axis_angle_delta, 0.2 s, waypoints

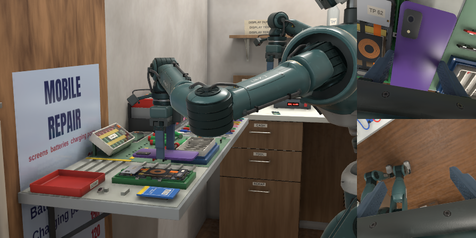R 346 -348 1101, 1 0 -100, 0 -100 0, 110. L 415 307 956, 0 1 -100, 26 -97 -1, 75. Base. Camera -188 1239 1230, 51 -84 -17, -86 -52 -1

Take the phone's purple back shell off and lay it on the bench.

right position: 0.0 0.0 0.0
left position: 0.3 -1.3 -1.9; rotation: -0.79 -0.49 0.38 0.2; gripper: 6.4
base: 0.0 0.0 0.0
